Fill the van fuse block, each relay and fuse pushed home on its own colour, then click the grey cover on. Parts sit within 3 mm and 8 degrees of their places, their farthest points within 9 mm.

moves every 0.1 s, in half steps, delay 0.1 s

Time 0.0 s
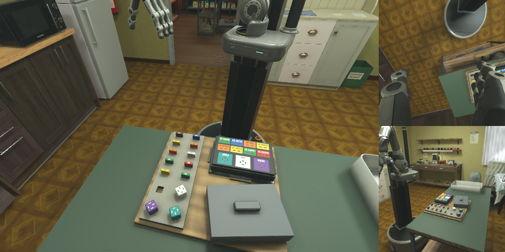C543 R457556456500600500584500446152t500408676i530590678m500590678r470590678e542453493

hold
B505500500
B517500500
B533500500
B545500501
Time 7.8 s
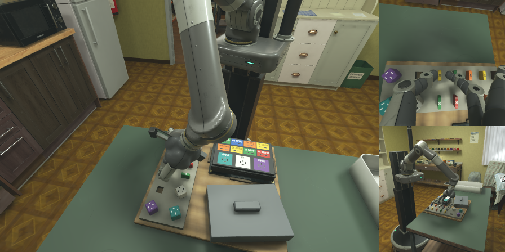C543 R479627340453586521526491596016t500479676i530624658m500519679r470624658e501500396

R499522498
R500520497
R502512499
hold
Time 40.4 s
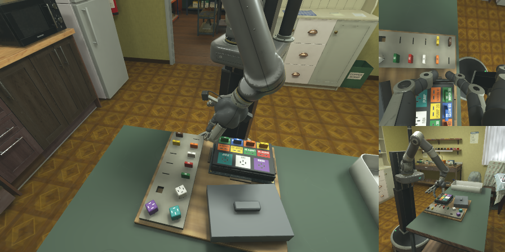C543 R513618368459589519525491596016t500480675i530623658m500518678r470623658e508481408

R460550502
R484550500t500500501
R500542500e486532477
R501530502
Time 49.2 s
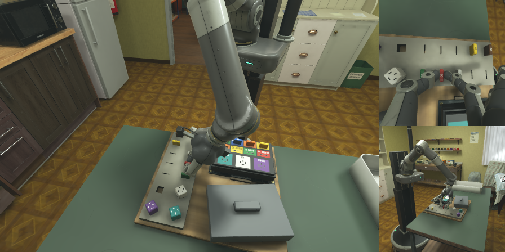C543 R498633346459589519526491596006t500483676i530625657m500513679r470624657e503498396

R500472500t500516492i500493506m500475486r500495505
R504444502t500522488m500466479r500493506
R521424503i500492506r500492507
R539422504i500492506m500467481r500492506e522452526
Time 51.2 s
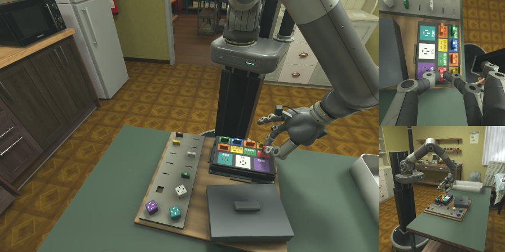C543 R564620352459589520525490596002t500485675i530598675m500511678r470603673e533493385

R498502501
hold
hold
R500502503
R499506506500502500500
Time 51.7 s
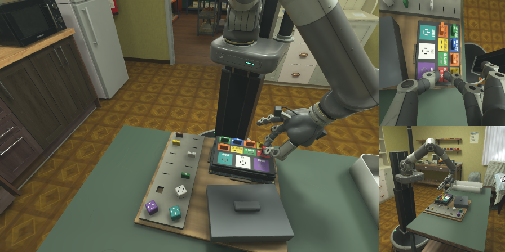C543 R564620352459589519525490596002t500485675i530598675m500511678r470603673e533494384

R498510504
R498512501
R500514500
R500514500
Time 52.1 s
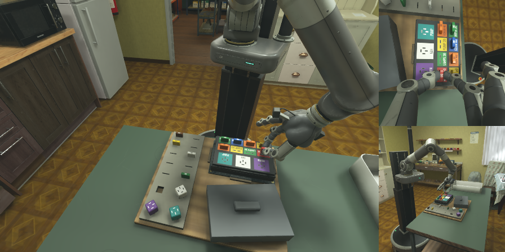C543 R563622352459589520526490596002t500485675i530598675m500511678r470603673e533495384

R500510500
hold
hold
R500512500
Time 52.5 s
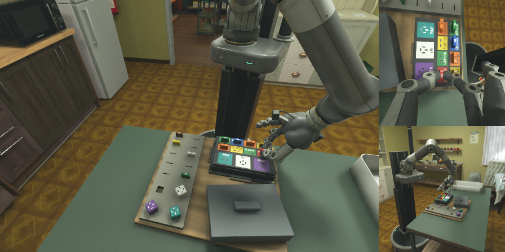C543 R563624352459589520526490596002t500485675i530598675m500511678r470603673e533496383

R500520500
R500524500
R500524503
R500524503
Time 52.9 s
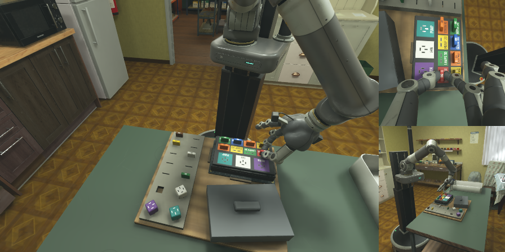C543 R563625352459589520526491596002t500486675i530598675m500511678r470603673e533497382

hold
R500510503
R500500503e491500502
R500498503
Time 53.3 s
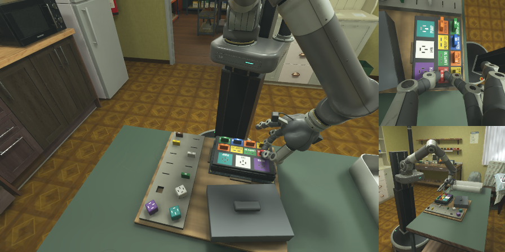C543 R563626352459589520526491596002t500486675i530598675m500511678r470603673e533497382

hold
hold
Rt500511495m500482492r500503498
Rt500501500m500499500r500501500
Rt500498500m500501500
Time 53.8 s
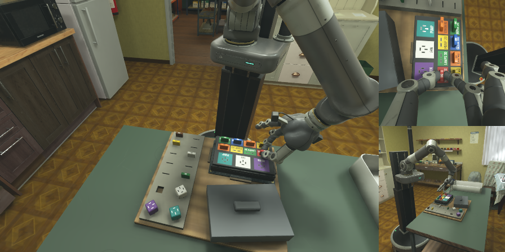C543 R563625352459589520526490596002t500486675i530598675m500511678r470603673e533497382

Rt500498500m500503500
Rt500497499m500504499
Rt500496500i500507496m500506500r500506496
Rt500495500i500515491m500507500r500513491
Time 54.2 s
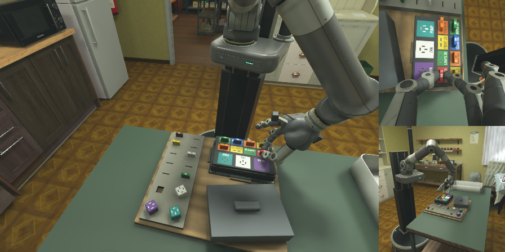C543 R563625352459589520526490596007t500482676i530598675m500513678r470603673e533497382

R500500500t500497500i500516490m500508501r500513491
R498484501t500499500i500514490m500508501r500512491
R496456501i500511491m500508502r500510492
R472446495i500510492m500504501r500508493
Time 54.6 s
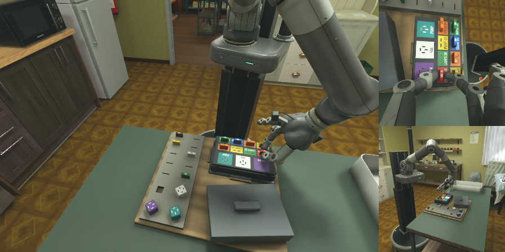C543 R563624352459589520526490596016t500479676i530614666m500518677r470616664e533496383

R433460482i500508494m500499500
R406480474m500497500
R395496473500500500500r500503497e450494524
R395504473i500501499r500504496e448502519
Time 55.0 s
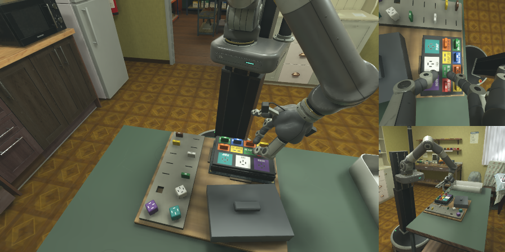C543 R551615349460589520526490596018t500479676i530624658m500520678r470621660e527489390

R395506473
R395506473r500505496
R395508473
R395508473i500502498r500503497
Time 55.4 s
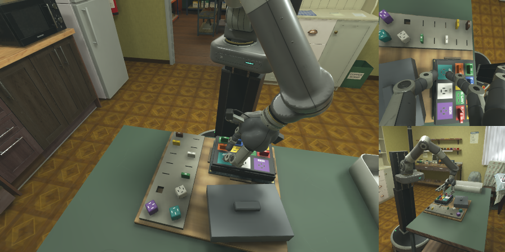C543 R530616344460589520526490596017t500479676i530623659m500519678r470621660e517490393

R395510473e459516510
R403518477e461524506
R415532479498498501500i500503497
R440544485
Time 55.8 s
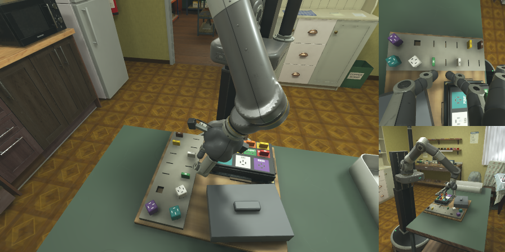C543 R504619337460589520526490596017t500479676i530622659m500519678r470625657e508494395

R472554492
R493550498
R502538499
R503522500
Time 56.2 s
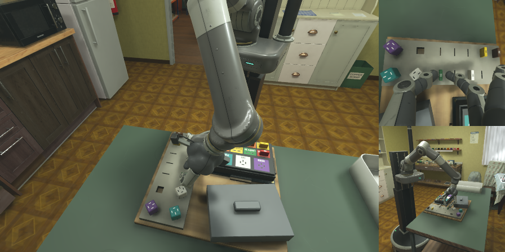C543 R496629335459589520525490596017t500479676i530622659m500519678r470625657e505501392

R501510502
hold
hold
R500500500500502500500t500504500i500502498m500496500
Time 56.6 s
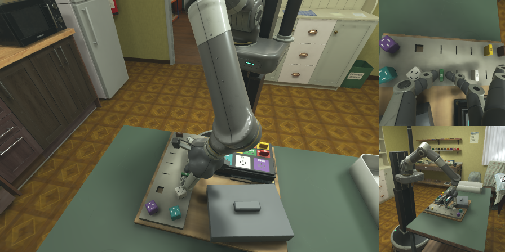C543 R496633335459589519525491596017t500479676i530622659m500519678r470625657e505503391

Rm500495500
R500500500500502500500t500504500m500495500
Rt500504500m500495500
Rt500504500m500495500
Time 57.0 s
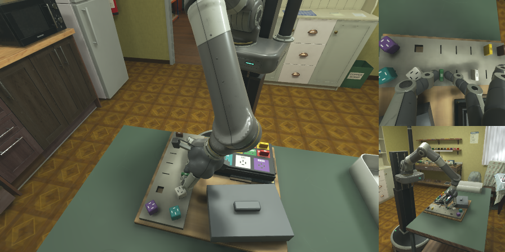C543 R496633335459589520526491596009t500482676i530622660m500515678r470625657e505503391

R500496500t500504500m500495500
R500474500t500507497i500502498m500488495r500497503
R501448502t500515493i500498501m500476487r500493506e498468520
R512428505t500521489i500494504m500467480e505454527
